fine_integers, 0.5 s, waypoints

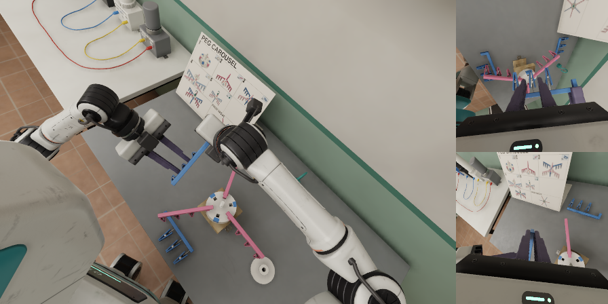R 518 -49 315, 43 37 -82, -7 -90 -44, 11. L 439 0 254, 15 -62 -77, 90 -25 37, 30. Base. Camera 209 -156 832, 50 8 -86, 40 -90 14
51834,-4914,31525,-26401,2296,-5821,1085,43866,6,25397,20564,13845,-3130,3039,0,0,0

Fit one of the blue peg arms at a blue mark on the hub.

49971,-5368,30916,-26648,2149,-5574,0,42581,2268,28207,21076,13309,-2806,3039,-1,1,3
